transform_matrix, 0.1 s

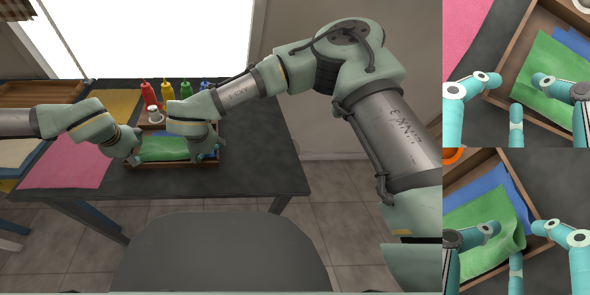R 475 49 64, 42 -8 -90, -79 -52 -33, 42, tips 0 -29 147, 25 15 147, -25 14 146. L 465 282 61, 42 9 -90, 81 -49 32, 42, tips 0 29 147, 25 -14 147, -25 -15 146. Base. Head 0 50. Camera 103 2 512, 64 0 -77, 0 -100 0
right matrix: 0.446 -0.788 0.424 0.475 -0.850 -0.522 -0.076 0.049 0.281 -0.327 -0.903 0.064; gripper: 0.042; thumb: 0.000 -0.029 0.147; index: 0.025 0.015 0.147; middle: -0.025 0.014 0.146
left matrix: 0.416 0.808 0.417 0.465 0.864 -0.494 0.094 0.282 0.282 0.321 -0.904 0.061; gripper: 0.042; thumb: 0.000 0.029 0.147; index: 0.025 -0.014 0.147; middle: -0.025 -0.015 0.146
base: 0.000 0.000 0.000
head: -0.001 0.873

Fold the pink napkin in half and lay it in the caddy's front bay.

right matrix: 0.446 -0.788 0.424 0.472 -0.850 -0.522 -0.075 0.049 0.280 -0.327 -0.903 0.082; thumb: 0.000 -0.029 0.146; index: 0.025 0.014 0.146
left matrix: 0.417 0.808 0.416 0.463 0.864 -0.494 0.094 0.282 0.281 0.320 -0.905 0.080; gripper: 0.043
